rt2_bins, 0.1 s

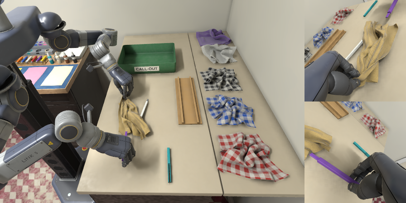R 447 -299 50, -1 0 -100, 99 13 -1, 5, tips 15 36 125, 21 57 126, 3 56 126, -13 48 121, -27 50 109. L 400 34 34, 2 -12 -99, -86 50 -7, 0, tips 14 -44 123, 22 -52 126, 2 -49 127, -12 -47 121, -28 -49 109. Base. Camera 602 -637 641, -7 71 -70, 100 4 -7

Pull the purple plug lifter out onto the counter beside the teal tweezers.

0 132 126 128 128 126 126 255 128 128 128 128 128 128 128 128 128 128 128 128 128 128 128 128 128 128 128 128 128 255 128 128 128 128 128 128 128 128 128 128 128 128 128 128 128 128 128 128
